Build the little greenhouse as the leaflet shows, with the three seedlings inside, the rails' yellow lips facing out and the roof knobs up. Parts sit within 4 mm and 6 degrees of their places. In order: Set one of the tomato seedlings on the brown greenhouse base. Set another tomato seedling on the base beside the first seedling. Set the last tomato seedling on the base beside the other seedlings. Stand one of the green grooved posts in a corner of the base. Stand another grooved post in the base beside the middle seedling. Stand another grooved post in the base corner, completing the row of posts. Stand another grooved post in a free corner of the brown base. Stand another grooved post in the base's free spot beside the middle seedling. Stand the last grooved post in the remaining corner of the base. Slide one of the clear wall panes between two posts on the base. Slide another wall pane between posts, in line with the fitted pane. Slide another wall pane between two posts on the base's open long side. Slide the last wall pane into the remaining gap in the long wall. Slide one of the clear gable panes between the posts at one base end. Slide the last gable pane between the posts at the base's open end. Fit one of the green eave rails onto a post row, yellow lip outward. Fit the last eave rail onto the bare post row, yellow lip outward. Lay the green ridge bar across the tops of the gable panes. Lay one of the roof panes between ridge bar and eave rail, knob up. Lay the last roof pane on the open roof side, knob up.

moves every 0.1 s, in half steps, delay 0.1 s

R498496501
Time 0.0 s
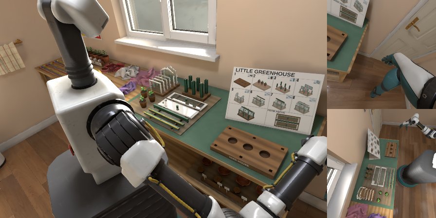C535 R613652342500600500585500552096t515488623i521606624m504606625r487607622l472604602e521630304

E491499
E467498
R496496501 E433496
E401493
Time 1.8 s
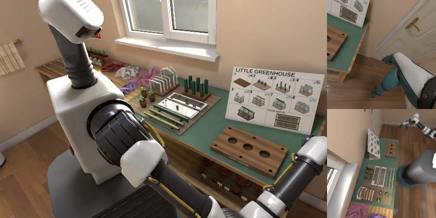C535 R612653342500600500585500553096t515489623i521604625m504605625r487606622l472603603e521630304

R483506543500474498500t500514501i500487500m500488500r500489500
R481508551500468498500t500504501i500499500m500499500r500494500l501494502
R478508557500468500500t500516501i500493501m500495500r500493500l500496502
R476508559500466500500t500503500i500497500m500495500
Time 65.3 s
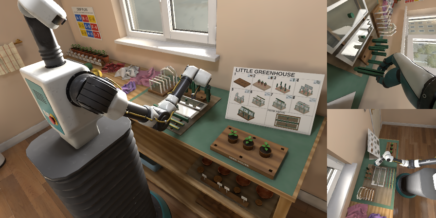C535 R548657513562569537449500586014t515532624i523561626m507560625r490542556l478542551e473642425

R529496400501534498500
R532496399501534498500
R537494403500532500500
R540494406500532500500
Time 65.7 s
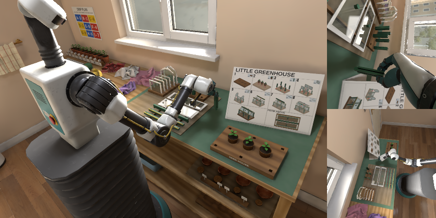C535 R555657490569569521472499596014t515532624i523561626m507560625r490542556l478542551e473648409

R543494407498534499500
R547496409498534499500
R553494411500534500500
R556494413500534500500
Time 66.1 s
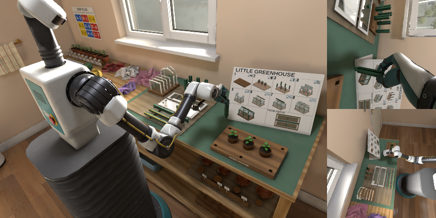C535 R565656470572570503496499600014t515532624i523561626m507560625r490542556l478542551e477649396

R560494414498534499500
R563496417498534499500
R566494421500534500500
R569492424500534500500
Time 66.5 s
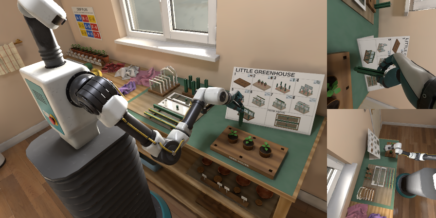C535 R577656453570570487518500598014t515532624i523561626m507560625r490542556l478542551e482646388

R573492426499534497500
R574494428499534497500
R576494427500534500500
R574494426500534500500
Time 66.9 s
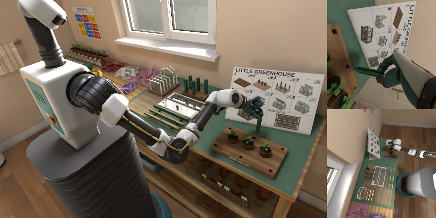C535 R595656434564570468545499589014t515532624i523561626m507560625r490542556l478542551e492638385

R574494428498532499500t500510497i500495498m499493497r500501500
R570500433498530499500
R547518452498522499500
R526534474499514497500
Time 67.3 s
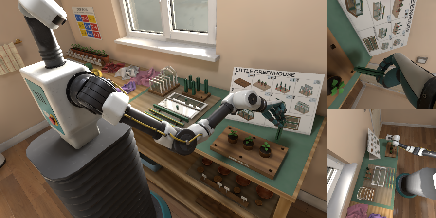C535 R609656420556570456562500578014t515532624i524560625m506560625r490543556l478542551e498633389

R508528490
hold
hold
hold
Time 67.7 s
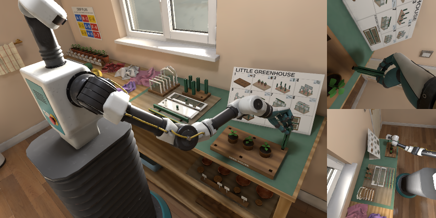C535 R613661416553570452567500574014t515532624i524560625m506560625r490543556l478542551e498632391

hold
R496498500500496500500
R496498500500492500500
R496496499500492500500
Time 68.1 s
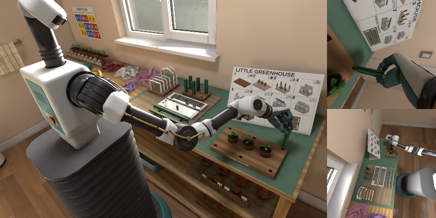C535 R613662416555570454565500576014t515532624i524560625m506560625r490543556l478542551e498632390

R496496500500492500500
R497502501
R497506501
R497506501
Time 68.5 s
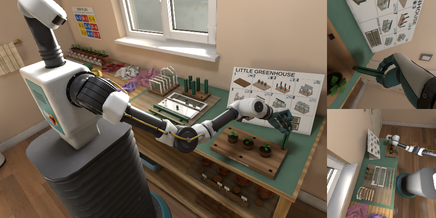C535 R613663416556570455562500578014t515532624i524560625m506560625r490543556l478542551e498632389

R496506500
R496506500
R496508499
R498506499
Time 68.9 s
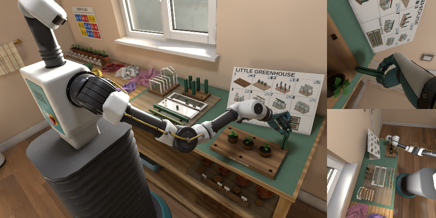C535 R613665417556570455562500578014t515532624i524560625m506560625r490543556l478542551e498633390

R497506501
R496506500
R496506499
R496502499
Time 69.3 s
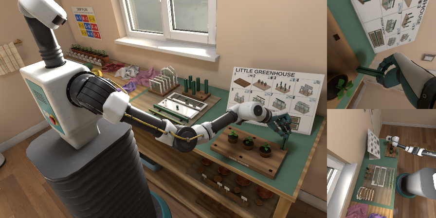C535 R613667417556570456562500578014t515532624i524560625m506560625r490543556l478542551e498633391

hold
R498496499
hold
hold
